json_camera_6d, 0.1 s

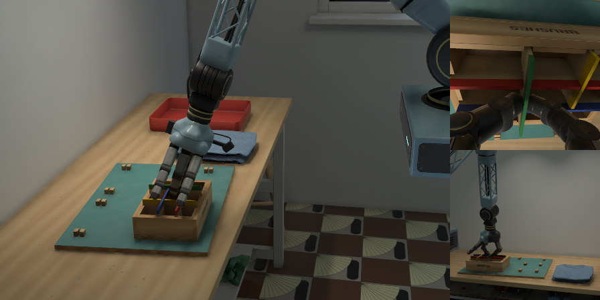R -121 87 1601, -32 91 27, -9 25 -96, 0, tips 0 -12 175, 30 126 156, 0 8 177, -30 119 162. Camera 755, -3 -93 -36
{"arm": {"position": [-0.121, 0.087, 1.601], "rotation": [0.943, 0.334, -0.002, -0.092, 0.253, -0.963], "gripper": 0.000, "thumb": [0.000, -0.012, 0.175], "index": [0.030, 0.126, 0.156], "middle": [0.000, 0.008, 0.177], "ring": [-0.030, 0.119, 0.162]}}

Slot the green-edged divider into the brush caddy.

{"arm": {"position": [-0.120, 0.092, 1.604], "rotation": [0.941, 0.337, -0.006, -0.097, 0.255, -0.962], "gripper": 0.000, "thumb": [0.000, 0.005, 0.166], "index": [0.030, 0.125, 0.156], "middle": [0.000, -0.019, 0.162], "ring": [-0.030, 0.125, 0.156]}}
